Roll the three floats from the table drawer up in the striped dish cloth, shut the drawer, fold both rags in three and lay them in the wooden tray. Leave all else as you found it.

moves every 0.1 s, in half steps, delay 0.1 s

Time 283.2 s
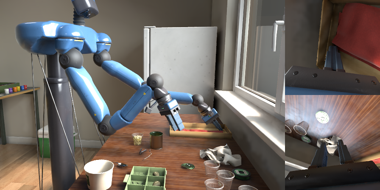C510 R542578496545589492457530585031e460581518 L620609586563577489424564509000e508550616

R509502505503506503500 L494466507500500500514
R511504506504508505500 L489466505
R513506505504508505500 L484470503503502501503
R515508504504510505500 L477470502507508501500
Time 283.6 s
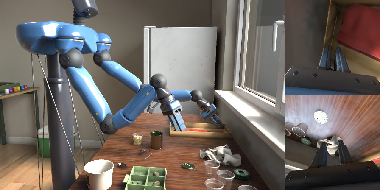C510 R545579496543590492461526588031e462579518 L618602588563577489424564509017e505555617

R518510505507512506500 L469470503510512502503
R519510505507512506500 L462470504512516503500
R519510505507512506500 L458472503518522505504
R518512505505512507500 L452478506520526506500
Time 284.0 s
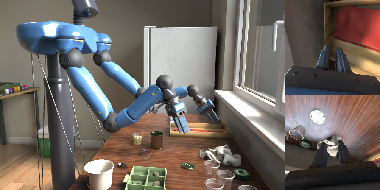C510 R549582497537593493469519593031e467576518 L609595588560579489425560526024e499562618

R518512507505512507500 L452480506520526506503
R518514507507512506500 L452480506522528506500
R518514505505512507500 L451482508521528504503
R517514503505512507500 L453482508519526505500
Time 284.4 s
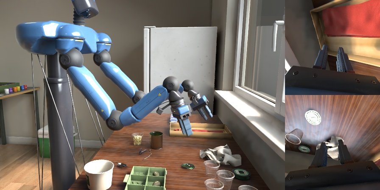C510 R554585499531595494477514596031e470574518 L599590590555583490431552550030e494567619

R517514503505512507500 L455482507519526505500
R518514505505512507500 L457482506517524503500
R516516506505514507500 L459482507514522502500
R515516504505514507500 L462482508514522502500
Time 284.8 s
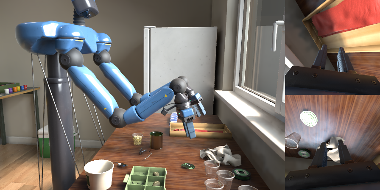C510 R557588500526596495485509598031e473571518 L590587591552585491439544566030e491570619

R515516504503512507500 L462482508516522502500
R515516504503512507500 L460482509515522500500
R514516502503512507500 L460484509513522501500
R514518502503512507500 L462484508513522501500
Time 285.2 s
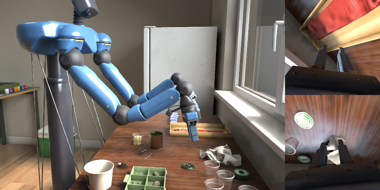C510 R561592500520598496494506600031e477568519 L581583593550586492452535580030e488573620

R515518504505512507500 L463484510514524502500
R515520504505512507500 L463484510514524502500
R512520503503512507500 L463484510513524501500
R512520503501512508500 L463488510513524501500
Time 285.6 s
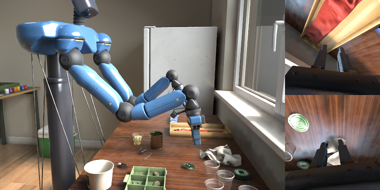C510 R564597501514599497504502600031e481564518 L573579595548587492468526591030e485576621

R512520503503512507500 L465488511513522499500
R508518503502512505500 L469488509511520500500
R507516501502510505500 L473492508509518500500
R507514501502508505500 L479494507507516501500
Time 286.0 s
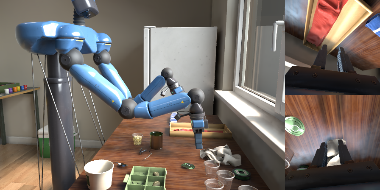C510 R566601502508600498513501599031e484560518 L565577597547588492484517597030e482578622

R505512502500506504500 L483494505506512499500
R505508502499504503500 L486496504504510500500
R503504501501504502500 L490498502504508500500
R500502500 L495498502
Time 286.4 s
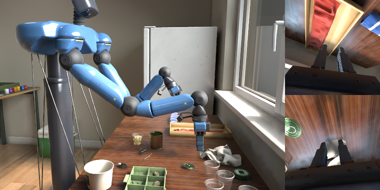C510 R568604502505600498517501599031e487557518 L562576598546588492493513599030e480579622

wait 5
L500498500
hold
hold
hold
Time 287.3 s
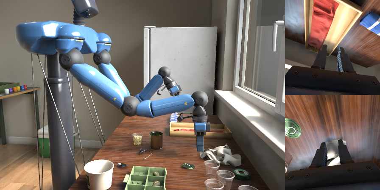C510 R568604502505600499518501598031e487557518 L561575599546588492494512599030e480579622

R502504499501500502500
R504508498502500504500
R504512500500500504500
R504518500500500504500
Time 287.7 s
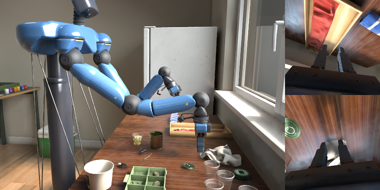C510 R568605502503600499518500598031e488555518 L561575599546588492494512599030e480579622

R504520500500500504500
R505518498502500504500
R504518500
R504518498
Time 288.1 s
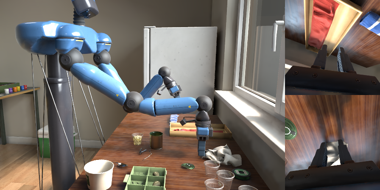C510 R569610502500600500518500598031e491551518 L561575599546588492494512599030e480579622

R500518500
R500512500
hold
hold
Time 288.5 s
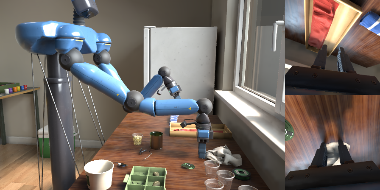C510 R570612502500600500518500598031e491550517 L561575599546588492494512599030e480579622

hold
R500506500500500500492
hold
hold
hold
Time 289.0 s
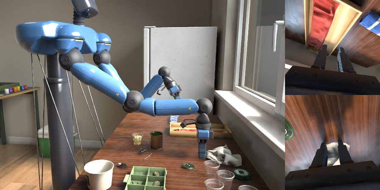C510 R570612502500600499518501598023e491550517 L561575599546588492494512599030e480579622

hold
hold
R498506501501500502492
hold
R497506499
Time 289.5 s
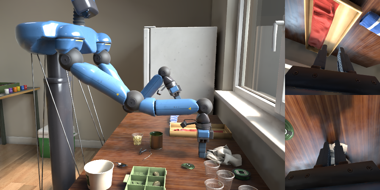C510 R570612502500600499518501598015e492550517 L561575599546588492494512599030e480579622

hold
R497506499500500500494
hold
R499506498501500502497
hold
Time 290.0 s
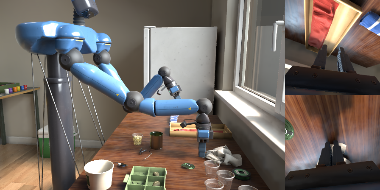C510 R570612501501600499518501598009e491551517 L561575599546588492494512599030e480579622

R497506499500500500497
hold
hold
hold
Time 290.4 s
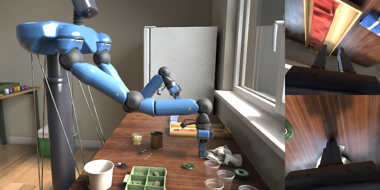C510 R570612501501600499518501598002e491551517 L561575599546588492494512599030e480579622

hold
R500494500500500500500
R500480500500500496500
R502464499499500492500
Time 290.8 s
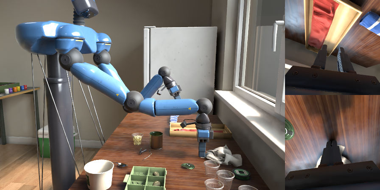C510 R570612501501600499518501598002e491551517 L561575599546588492494512599030e480579622

R503452501498500490500
R503448503498500490500
R505450502498500490500
R504458500498500490500
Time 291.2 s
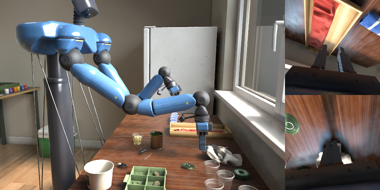C510 R571602501508600498518501598002e488555518 L561575599546588492494512599030e480579622

R503470501499500492500
R500484500
R500494500
hold
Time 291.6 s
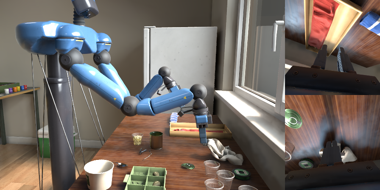C510 R571596502514599497518501598002e487557518 L561575599546588492494512599030e480579622

hold
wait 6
R500498500
R500494500
R500492500e500492500 Le496496502
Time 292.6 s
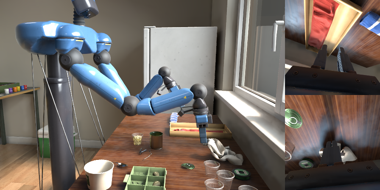C510 R571595502514599497518501598002e487557518 L561575599546588492494512599030e480579622

R500488500e500488500
R500486500e500486500 Le491492504
R498482501e500484500 L500502500e489490505
R498480501e500480500 Le487486506
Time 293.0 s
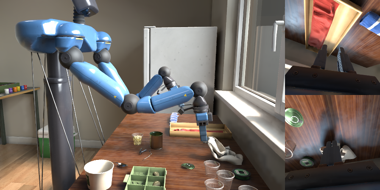C510 R572593502514599497518501598002e487554518 L561575599546588492494512599030e479578623

R500478500e500476500 Le485486506
R500474500e500474500 Le485484506
R500470500e500472500 Le485482506
R500468500e500468500 L498500501e483478505
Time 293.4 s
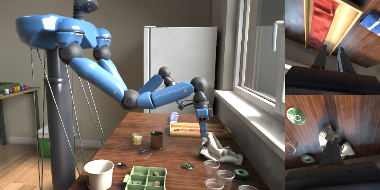C510 R572586502514599497518501598002e487548518 L562576599546588492494512599030e475573624

R500466500e500466500 Le481476506
R498464501e499464498 Le481474506
R498462501e499464498 Le481472506
R500460500e500460500 Le481470506
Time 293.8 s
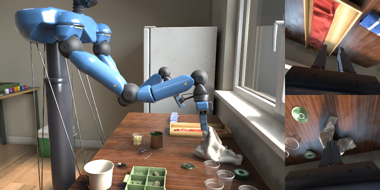C510 R571579502514599497518501598002e487542518 L561576599546588492494512599030e472569625

R500460500e500460500 Le481470506
R500458500e500460500 Le481468506
R498456501e500460500 Le483468505
R500454500e500458500 Le483468505
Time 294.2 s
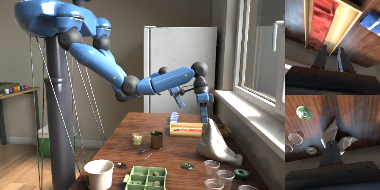C510 R571569502514599497518501598002e487530518 L561576599546588492494512599030e467560627

R500456500e502458499 Le485466506
R500454500e502458499 Le485466506
R497454499e500458500 Le485466506
R497456499e499458498 Le487464506
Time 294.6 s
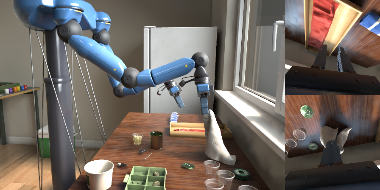C510 R571559502514599497518501598002e488521518 L561576599546588492494512599030e464553628

R500458500e500458500 Le487464506
R500458500e500458500 Le489464505
R500460500e500460500 Le489464505
R498460501e500460500 Le491464504
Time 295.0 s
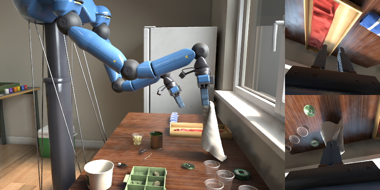C510 R571550501514599497518501598002e488514518 L561576599546588492494512599030e462546629

R498458501e500460500 Le491462504
R500460500e500460500 Le493462503
R500462500e500460500 Le493462503
R500462500e500460500 Le495462502
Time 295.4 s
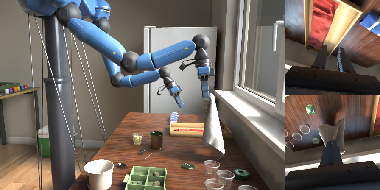C510 R571542501514599497518501598002e488505518 L561576599546588492494512599030e460538629

R500464500e498462501 Le495462502
R500468500e498464501 L500498500e496462502
R498472501e498466501 Le498466501
R498472501e500472500 Le498470501
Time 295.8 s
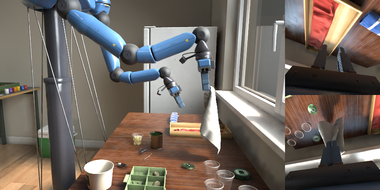C510 R571534501514599497518501598002e487497518 L562576599546588492494512599030e459530630

R500474500e500476500 L498498501e498476501
R500478500e502478499 Le498480501
R500482500e500482500 Le500484500
R500484500e500486500
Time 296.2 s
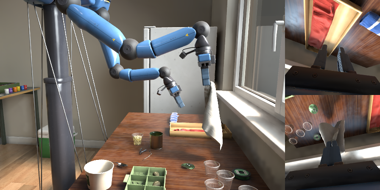C510 R571529502514599497518501598002e487491518 L561576599546588492494512599030e459524630

R500486500e500488500
R500490500e500492500 L500498500
R500494500e500496500
hold
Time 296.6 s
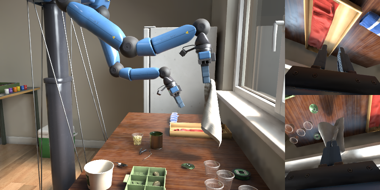C510 R571527501514599497518501598002e487488518 L561576599546588492494512599030e459521630

hold
hold
hold
hold
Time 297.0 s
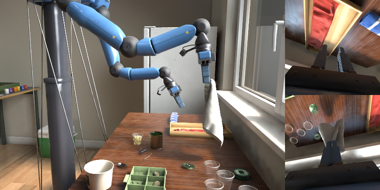C510 R572527501514599497518501598002e487488518 L562576599546588492494512599030e459521630

hold
hold
hold
hold
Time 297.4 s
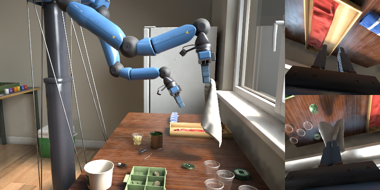C510 R572527501514599497518501598002e487488518 L562575599546588492494512599030e459521630

hold
hold
hold
hold
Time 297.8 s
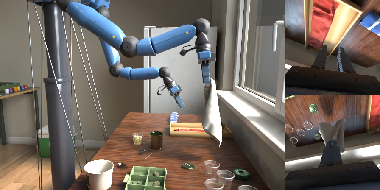C510 R572527501514599497518501598002e487488518 L562575599546588492494512599030e459521630

hold
hold
hold
hold
hold
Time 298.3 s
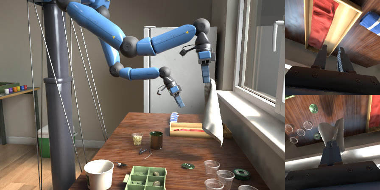C510 R572527501514599497518501598002e487488518 L562575599546588492494512599030e459521630

hold
hold
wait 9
R496496506500496500500 L495498504500504500500
R491494515499494498500 L491496510502508499500
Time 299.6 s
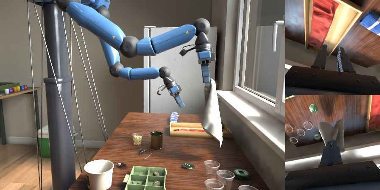C510 R572527501514599497518501598002e487488518 L562575599546588492494512599030e459521630

R489492525498492496500 L488496518503514497500
R486492532498488495500 L486494522503520497503
R481488541498484495500 L481492526505524496500
R477488547495482493500 L478490529507528495505
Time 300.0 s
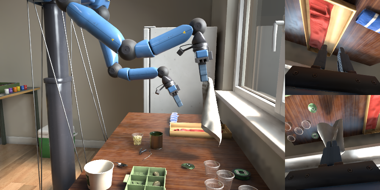C510 R569525506517599497511502599002e485492521 L559575602547588489505510599030e455522632

R473486553495480493500 L475490533504530494500
R471486559495478493500 L472488534504532494503
R470488557495478493500 L471488533503534492500
R470490555495480493500 L473488532503534492500
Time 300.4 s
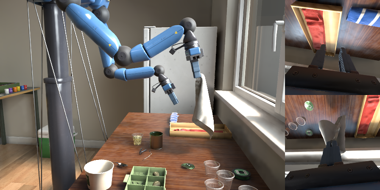C510 R563522520523597496494506600002e477501528 L553572610547586480531506595037e445524637

R469490558495480493500 L472488530503532492500
R469492558493480494500 L470488526500530491503
R467494554493480494500 L469488525500528491500
R465496555495480493500 L470488522500528491500
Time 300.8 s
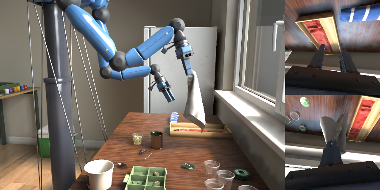C510 R557521531528596495481511598002e472505533 L547570616547583470551502586040e440525638

R464496553495482493500 L469488518499528492500
R464498553493482494500 L469486518497528493500
R463498554491482495500 L468486516495528493500
R463498554493482494500 L468486516492530492500
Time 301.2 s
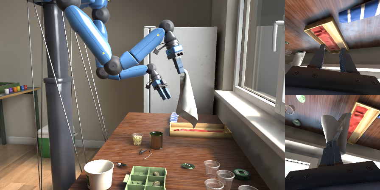C510 R549520543534594495468517593002e465510538 L540567621544580459568499573040e435525639

R460498553493482494500 L467486515488530492500
R460498553491482495500 L466484513486530493500
R459498551491482495500 L465484511485530491500
R459498551491484495500 L467484510483530492500
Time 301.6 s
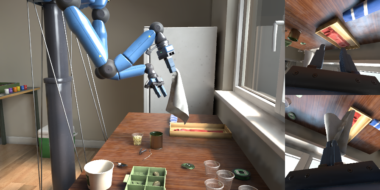C510 R539519556539592494455525586002e455515544 L532563624537572441585500553040e433525639

R462498547492486497500 L469484509483528492500
R464498542494486496500 L470484507483526492500
R469500533494488496500 L474488505484522494500
R475500527495490498500 L479488503488516497500
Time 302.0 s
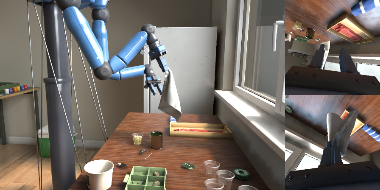C510 R532519565543590493447531579002e450517546 L526560626528563427593500536040e435525639

R481500521497492499500 L486490502492512497500
R487498515497496499500 L489494500495510498500
L494498501
R499500503
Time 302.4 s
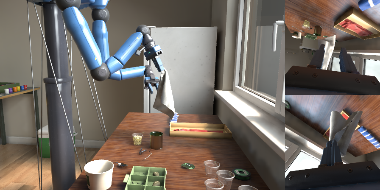C510 R527519570544589492444534575002e447518548 L522558627522556420597500526040e437525640

L499500498498500501500
hold
hold
hold
